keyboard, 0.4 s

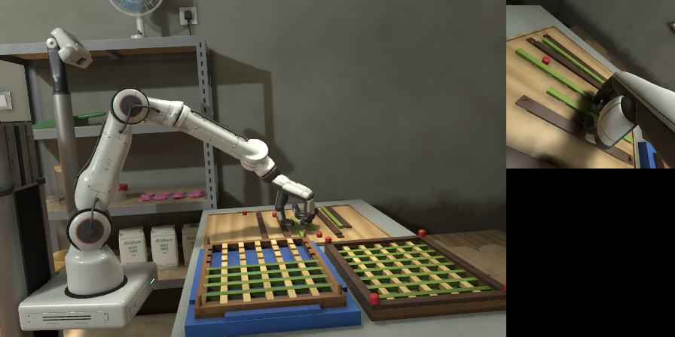R 130 396 1326, 1 100 0, 100 -1 5, 5, tips 24 47 155, 25 86 157, 9 61 105, -14 57 94, -30 56 84. Base. Camera 1171, -1 14 99, 100 6 0

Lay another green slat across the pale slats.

> f2 x4 thumb 0 4 0 index 1 -4 0
